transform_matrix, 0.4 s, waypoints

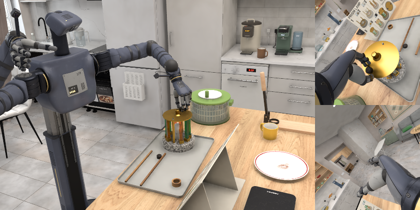R 517 -380 647, 95 29 -13, 30 -95 5, 96, tips 15 -12 123, 21 106 124, 4 106 125, -13 107 122, -28 104 102. L 517 336 190, 1 0 -100, -93 36 -1, 33, tips 15 -22 124, 24 -71 125, 6 -71 125, -10 -40 66, -21 -39 60. Camera 1409 -892 866, -60 70 -40, 77 63 -6
right matrix: 0.113 0.301 0.947 0.517 0.084 -0.953 0.293 -0.380 0.990 0.046 -0.133 0.647; gripper: 0.096; thumb: 0.015 -0.012 0.123; index: 0.021 0.106 0.124; middle: 0.004 0.106 0.125; ring: -0.013 0.107 0.122; little: -0.028 0.104 0.102
left matrix: -0.358 -0.934 0.005 0.517 -0.934 0.358 -0.001 0.336 0.000 -0.005 -1.000 0.190; gripper: 0.033; thumb: 0.015 -0.022 0.124; index: 0.024 -0.071 0.125; middle: 0.006 -0.071 0.125; ring: -0.010 -0.040 0.066; little: -0.021 -0.039 0.060

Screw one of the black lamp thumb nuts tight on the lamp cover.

right matrix: 0.113 0.301 0.947 0.517 0.084 -0.953 0.293 -0.381 0.990 0.046 -0.133 0.647
left gripper: 0.020; thumb: 0.015 -0.029 0.124; index: 0.024 -0.062 0.125; middle: 0.006 -0.063 0.125; ring: -0.010 -0.040 0.065
